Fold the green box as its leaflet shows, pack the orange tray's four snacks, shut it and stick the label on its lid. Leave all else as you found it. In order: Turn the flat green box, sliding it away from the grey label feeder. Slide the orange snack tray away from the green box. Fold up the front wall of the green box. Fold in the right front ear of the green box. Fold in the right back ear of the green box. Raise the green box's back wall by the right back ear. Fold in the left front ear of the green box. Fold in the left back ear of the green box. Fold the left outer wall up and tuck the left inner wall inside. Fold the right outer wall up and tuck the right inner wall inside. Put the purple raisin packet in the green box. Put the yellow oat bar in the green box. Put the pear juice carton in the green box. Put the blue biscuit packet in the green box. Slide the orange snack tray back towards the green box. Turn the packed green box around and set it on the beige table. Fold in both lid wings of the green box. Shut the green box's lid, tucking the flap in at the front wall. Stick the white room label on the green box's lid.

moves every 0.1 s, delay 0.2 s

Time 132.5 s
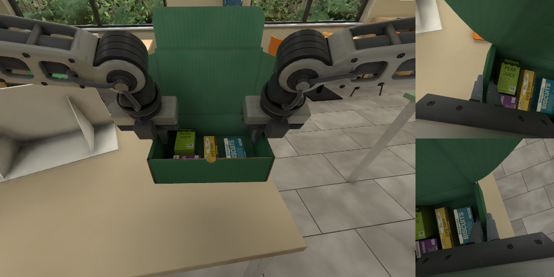C540 R531572333499593538600499503009e597506285 L473572332499593537600500503009e405505288 E500540

R505550527501494501500e494526511 L507551515501494501500e523524518
R502552514500497501500e494524510 L503549507e516522512
R500539504e496518506 L500535501
R500524500500500501523 L500520499500500500523
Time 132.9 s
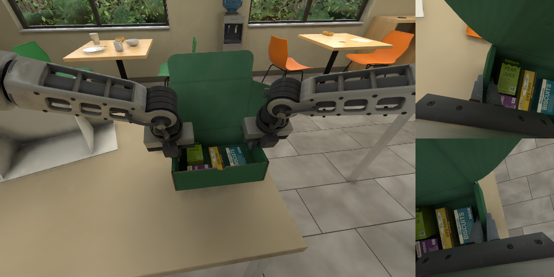C540 R535594347496593538599499513009e595518290 L476595340496593537599499513009e415517296 E500540

R500510500 L500508499
L500503499
hold
R501496499500499500508 L499495500500501500508
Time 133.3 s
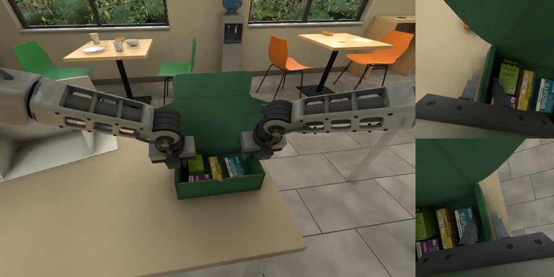C540 R535603348495592538599500513032e594524292 L476603340495593537599500513032e417522298 E500540

R503474501500495499500 L497473499500504501500
R506452502500490499500 L495451499500509501500
R509452503499482498500 L490452498499517502500
R513465503499475497500 L486465498499525503500e474482481
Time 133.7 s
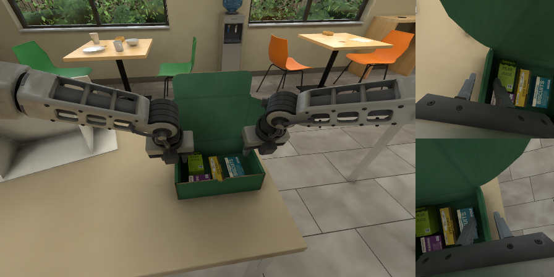C540 R536595348494592537598499518040e595522291 L476595340496593537600500509040e415520297 E500540

R516473504500472497500 L484473499499528503500e473488480
R516475504500471498500 L483475499499529502500e475494481
R516476504500471497500 L484476499499529502500
R516477504500471497500 L483477499499529503500
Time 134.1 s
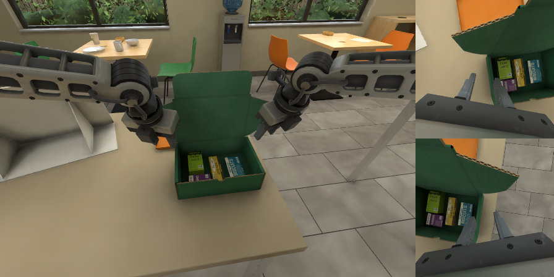C540 R542580350484593533585496552040e602517284 L470580340507593536596504472040e405511290 E500540

R516477503500471497500 L483477499499529503500
R516477503500471497500 L484477499499529503500
R514477504499471497500 L485478500499529502500
R511479507499472496500 L486481504499529501500
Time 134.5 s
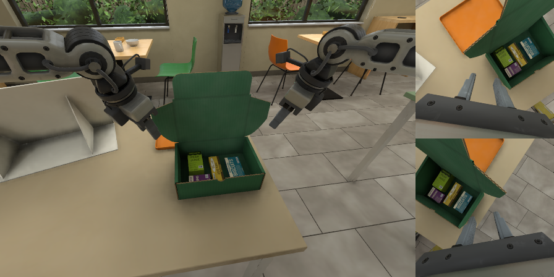C540 R549569351475594523555494583040e606517281 L462569339518594529575506434040e395511282 E500540

R501481513498472495500 L489488513499528498500
R491484519496473494500 L492494520499527495500
R484489522496478493500 L496500523499523493500
R482492522497483493500 L500504523499518492500
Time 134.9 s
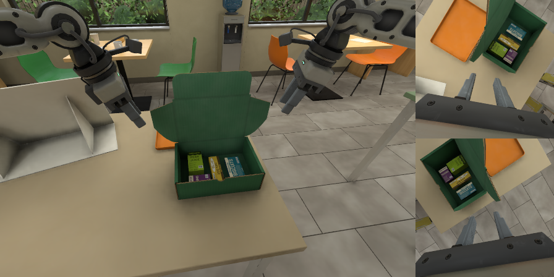C540 R551560356474596510515494599040e601515285 L457562343529594518542504409040e392513280 E500540

R481493522497485494500 L502505523499515493500
R485495517497489496500 L501504518500511495500
R493498508499495498500 L500502508500506497500
R500499502500499499500 L500500501
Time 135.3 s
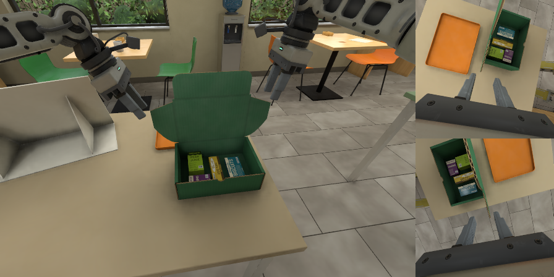C540 R543557365482598498489500599040e579514297 L457564353542590506517499401040e397519286 E500540

R502500500
hold
R500506500 L503505501
R500515500 L509514503500500501500e505500503
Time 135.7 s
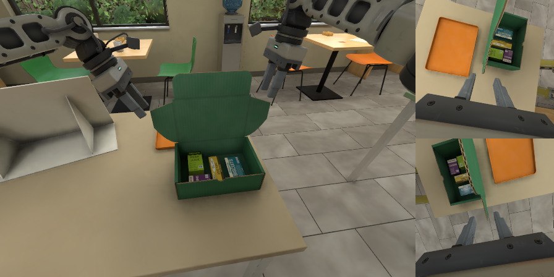C540 R542556366483598496486501599040e571514299 L457564354544590505513499401040e398520287 E500540

R499523500501501500500 L513521504
R499526500 L513522504
R499519500 L510517503501501500500
L505508502
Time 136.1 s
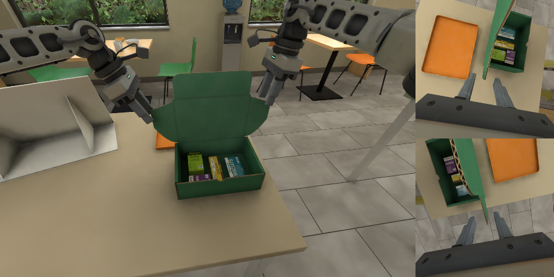C540 R542564366483599497487500599040e574516299 L461570355543590505513499401040e400521289 E500540

R500501500
hold
R500500500500500500460 L500500500500500500460
hold
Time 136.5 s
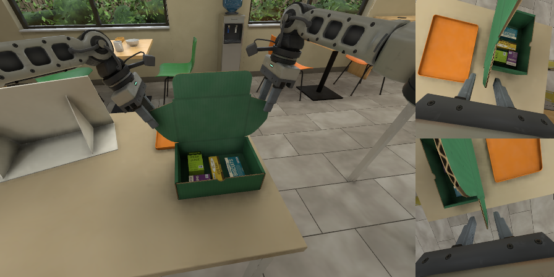C540 R542567366483599497487500599040e576519299 L463574355543590505512500401040e402523291 E500540

hold
hold
hold
hold
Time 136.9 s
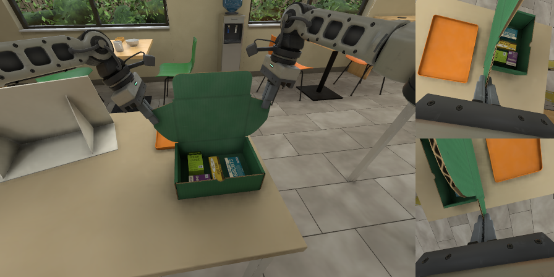C540 R542567366483599497487500599002e576519299 L463574355543590505512500401002e402523291 E500540

R499500498500504500500 L500500498500495500500
R499500496500512500500e511495495 L501500494500488500500
R499500494501517500500e516492493 L502500491500483500500
R499500493501518500500 L504500490500481500500
R499500492500519501500 L505500490500481500500
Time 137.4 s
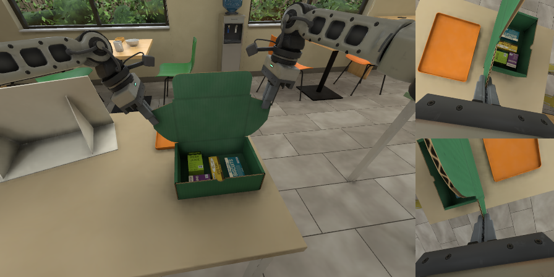C540 R542567365483599499495500600002e578518298 L463574354543590509521500402002e400522289 E500540

R499500493500519501500 L505500491501482500500
R498500493501519501500 L506501491501482500500
R498500493501519501500 L507501491501482500500
R497500493501519501500 L507501491501482499500
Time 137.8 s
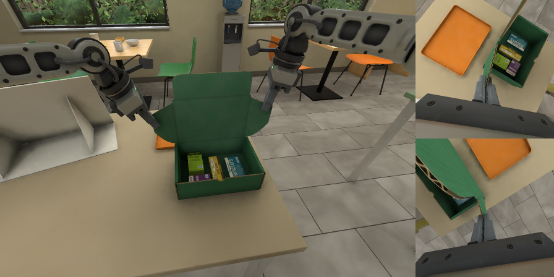C540 R542567362483598505523499597002e585515295 L464574350538590522547501412002e395519285 E500540

R497500493501519501500 L508501491501482499500
R497500492502519501500 L508501492501482499500
R497500493502519501500 L509501492502482499500
R496500493502518501500 L509502493502482499500
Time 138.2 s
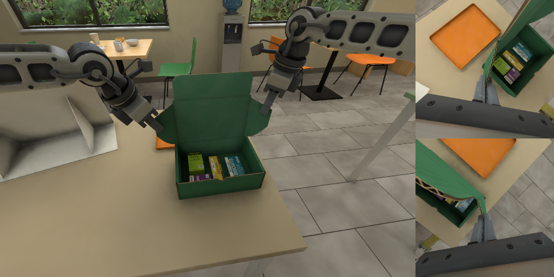C540 R541568358484598512549497587002e590513292 L467574346531589534570503429002e394515283 E500540

R496500493502518502500 L509502493502482499500e510489505
R495501493502518502500 L509502494502482499500
R495501493502519502500 L510502494502482499500
R495501494502519502500e501491496 L510503495503482499500
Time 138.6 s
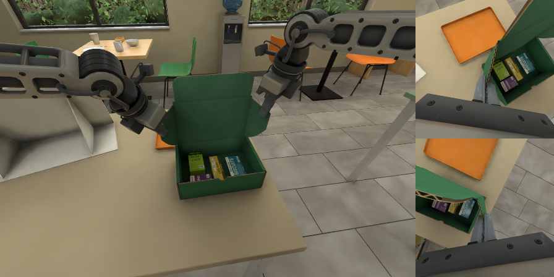C540 R539568355487597519571496570002e593511290 L470574343521587544587504451002e397511284 E500540

R495501494503518503500 L510503495503482499500
R495501494503518503500 L510503496503482498500
R494501494503518503500 L511503496503482498500
R494501494503518503500 L511504496504482498500
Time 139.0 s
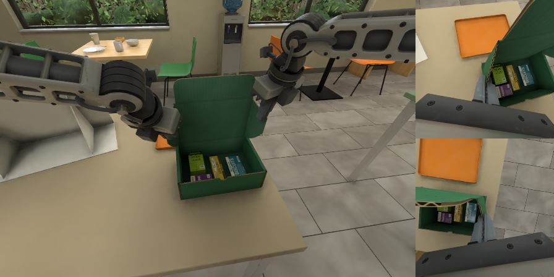C540 R537569352490596526588496547002e594508288 L474575341509585553597504477002e404509288 E500540

R494502495504518504500 L510504497504483497500
R495504493506516504500 L509506496506485498500e523500511
R497506491509514504500 L508509495509487498500
R499508488513509504500 L506512493513491499500
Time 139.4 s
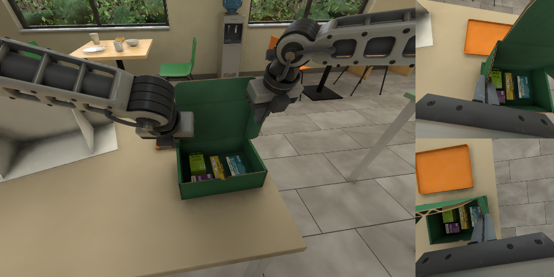C540 R535570350494594534598499522002e594506287 L478576339496581559600502504002e413509294 E500540

R501511486515504503500 L503514491516496501500
R503513486517500502500 L501516490517500502500
R503514486517499501500 L500517491517502503500
R503515488517498501500e510514497 L500518493516502504500e524518510
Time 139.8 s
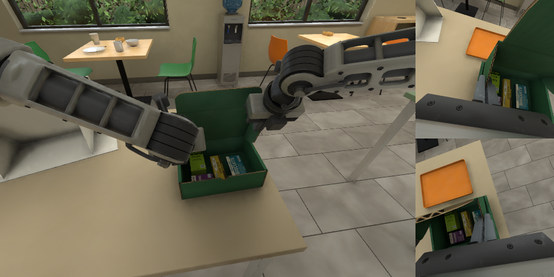C540 R534573345494585552600502508002e598506284 L481580336488567573598498518002e423511298 E500540

R503516489517497500500 L499518494516503504500e527520508
R502512492513498500500 L499515495512503503500
R500505497505499500500 L499508498505501501500
hold
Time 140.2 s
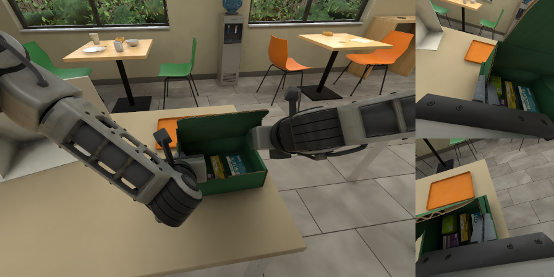C540 R535579339491567574599501512002e604512282 L481586333488544589599499514002e433518302 E500540

hold
hold
R502500504500497500520
R506498505499495499524e512504490
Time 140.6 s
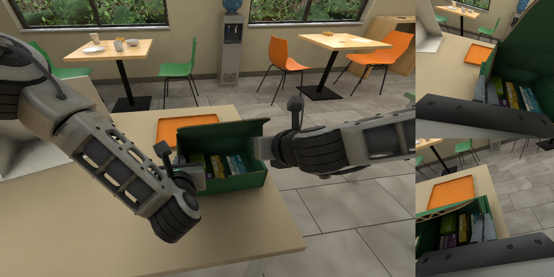C540 R535580338490563577599500513002e604515282 L481588332488539591599500513002e436521303 E500540

R510489494498493499500e521504479
R513480481496491498500e527500468
R515481483495488496500e526498465
R516488492493485495500e522503468
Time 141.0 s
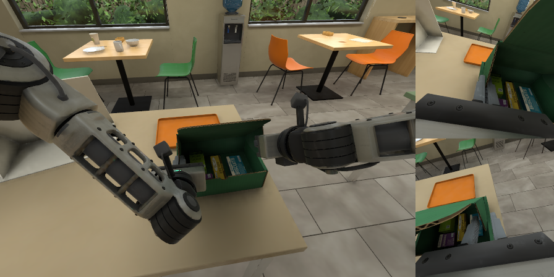C540 R538579338485564575598500519026e610516277 L481588332488539591599500513002e436521303 E500540

R517492498493483495500e516501472
R516491500494483495514e512501477
R514489501494483494500
R511488501495483493500
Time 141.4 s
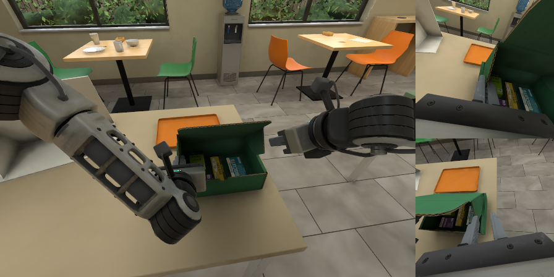C540 R545572333475572565592496540026e619516263 L481588332488539591599500513002e436521303 E500540

R507484501496483491500
R504481501497484490500
R501478502499484489500
R499477503500484489500
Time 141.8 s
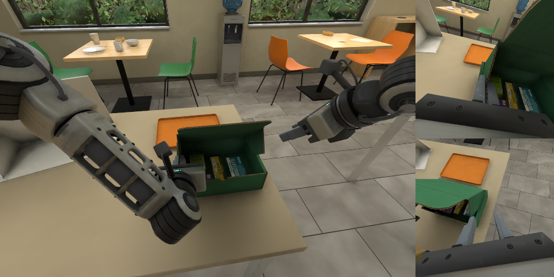C540 R550566334468579552578491562040e621515258 L481588332488539591599500513002e436521303 E500540

R497476503500485488500
R496477503500485488510
R494479504501485488500
R491482505501486488500
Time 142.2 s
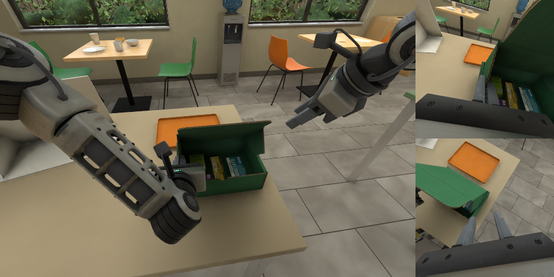C540 R550556335470585544559480578040e618509261 L481588332488539591599500513002e436521303 E500540

R486487506501486488500e481480515
R482491507502485488500e479482517
R477495508502485488500e476485520
R474498509501486488500
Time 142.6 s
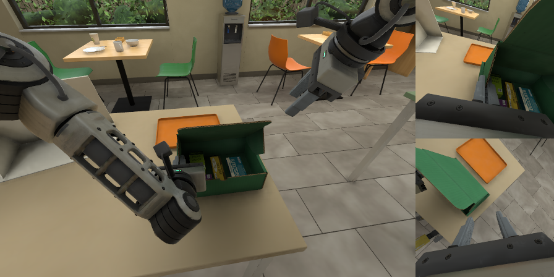C540 R546548337477589539536471588050e611502267 L481588332488539591599500513002e436521303 E500540

R473499510502486488500
R473500509502486489500
R471501508502486489500
R468504505502487489500
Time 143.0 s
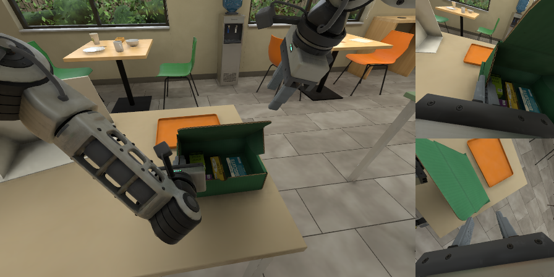C540 R535547340485592537510464593050e600496276 L481588332488539591599500513002e436521303 E500540

R464514496501490492500
R465522486501494496500e473495512
R478525481501498498500
R492525480501500500500
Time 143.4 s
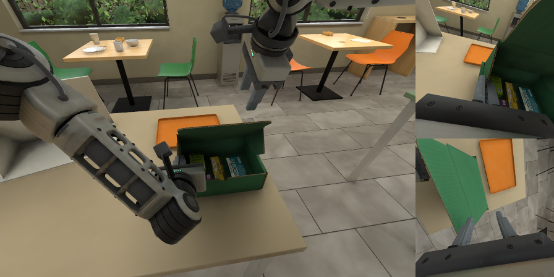C540 R521550342493593537486463592050e586493284 L481588332488539591599500513002e436521303 E500540

R499528486504500501500
R501533494507500501500
R500534506510500502500
R499530514511500503500
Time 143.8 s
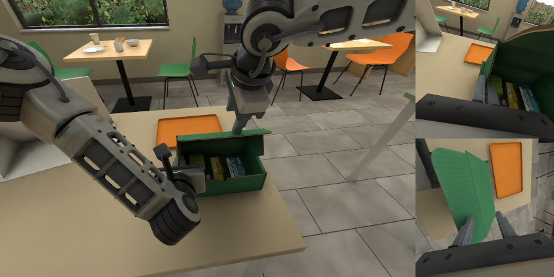C540 R515560334493591540484459590050e583493286 L481589332488539592599500513002e436521303 E500540

R499515507503500501500
R501502495494500499500
R502495490490500499500
R502496490489500499500e500497498 L501500499499500500512
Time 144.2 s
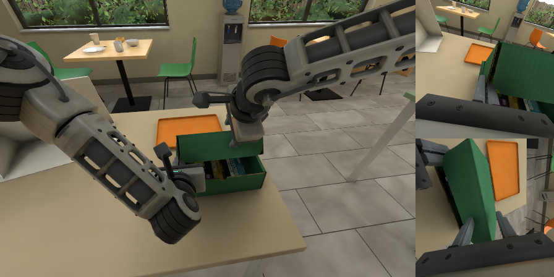C540 R515570336492587549485450585050e583496288 L481589332488539591599500513002e436521303 E500540

R502498494493500499500 L503500498499498500500
R501500498 L505499494499496499500
L506492479
L503485465498500499507e508492500
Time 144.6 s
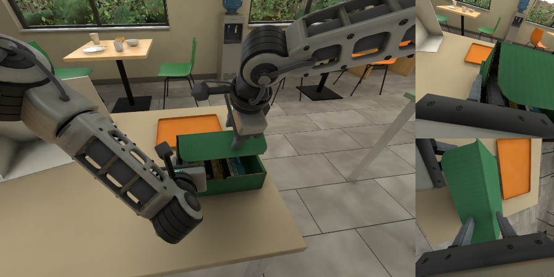C540 R515568332493592537484462591050e583495287 L481589332486540591599500515014e437521303 E500540

L493486470493503497500e489482496
L481491485487504495500e460477490
L475496496484504494500e440477484
L475498502484505493500e437480475
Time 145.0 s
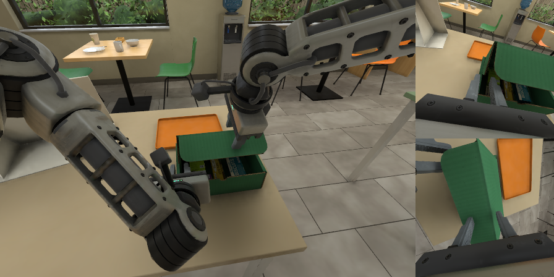C540 R515568332493593537484462591050e583495287 L481584321487545588599499515021e437519303 E500540

L475500505485505493500e436484469
L477500508484505493508e440491464
L480502515484505493500e447504465
L484503523484504493500e460508471
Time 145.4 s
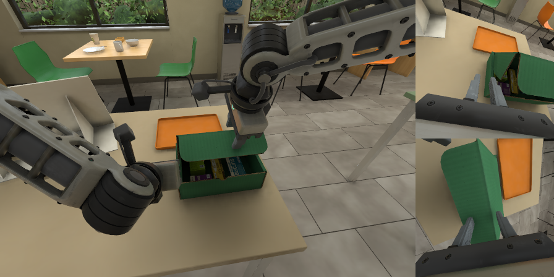C540 R515568332493593537484462591050e583495287 L471582321499565576599492509021e411510293 E500540

L486505532484503493500e477504481
L490506538484503493500e492500492
L491507541484503493500e502500502
L493507542484502493520
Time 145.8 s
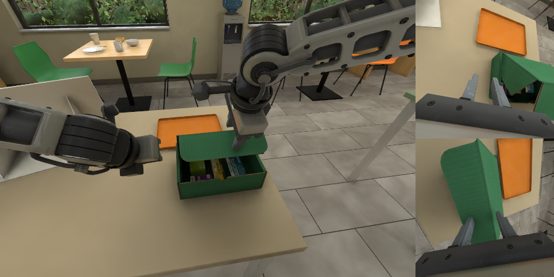C540 R515568332493593537484462591050e583495287 L463584330510581558598483506029e393511281 E500540

L497508544484501495500
L502510545484501497540
L509511543485501498540
L515513538486500499500
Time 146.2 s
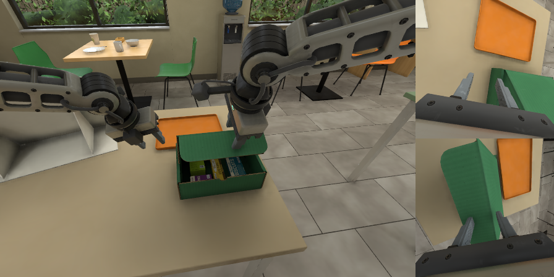C540 R515568332493593537484462591050e583495287 L460587349520591536597476509049e398513285 E500540

L528514527489500500500
L541514517491500501500
L547514510493500501500
L547514506494499501500
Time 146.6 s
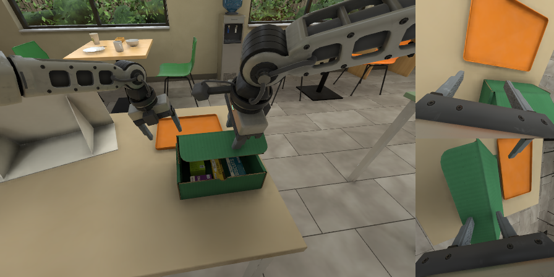C540 R515568332493593537484462591050e583495287 L468592365522596516596476514089e416522298 E500540

L543513502495499501500
L539511498496500501500
L526508491497500500500
L512505484
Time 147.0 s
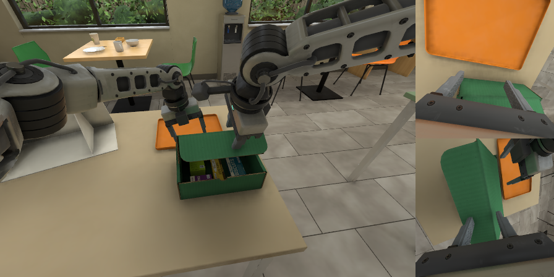C540 R515568332493593537484462591050e583495287 L488598367521598506596478516089e439530304 E500540

L503502488
hold
hold
R499509503506502501500 L500501499
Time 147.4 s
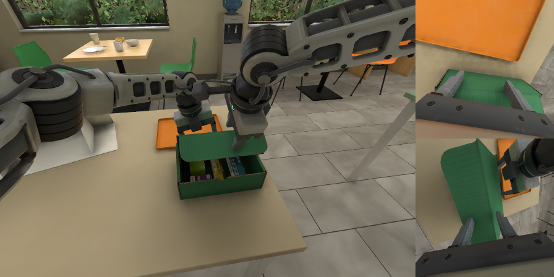C540 R515568332493593537484462591050e583495287 L495601363521598504596479517089e442531304 E500540

R497517505511503502500
R497521505511501502500
R498521504509500502500
R498521503507500502500
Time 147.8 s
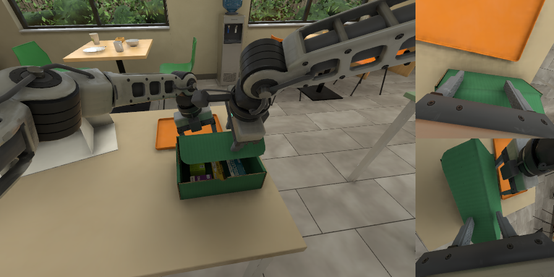C540 R515572333493589544486455588050e582495288 L495601363521598504596479517090e442531304 E500540

R498521502506500501500
R500521500
R501521498e496510506
R501522497e496509506
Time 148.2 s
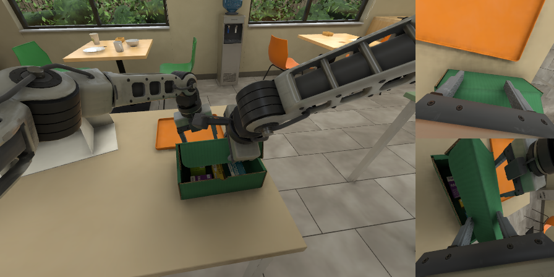C540 R514580334492584554487445583051e580499291 L495601363521598504596479516090e442531304 E500540

R501520494498500500513
R502514490494500500500
R503508487491500499500
R503503485490500498497
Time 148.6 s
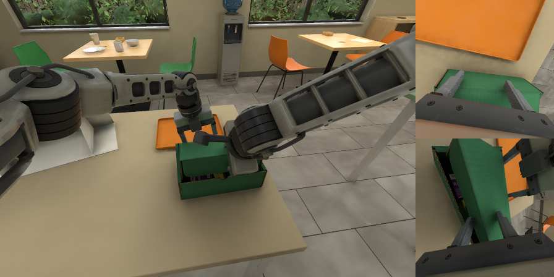C540 R514588332492584554487445582056e579503293 L495601362521598503596479517090e442531304 E500540

R503504483489500498500
R502510487491500499500
R501517493494500499500
R501518496496500499500
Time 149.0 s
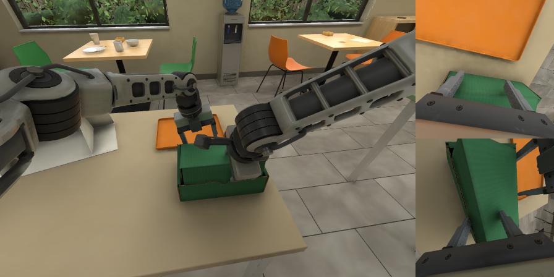C540 R516590326493590542486457589063e580502293 L495601362521598503596479517089e442531304 E500540

R501515498
R500513499
R500512499e496503503
hold
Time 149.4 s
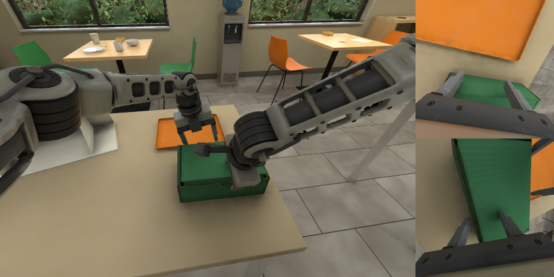C540 R516596324494593537486462591063e579506294 L495601362521598503596479517089e442531304 E500540

R500503500
hold
hold
R501489498 L497472504500501501500
R501476497499501500500 L491447506501505502460
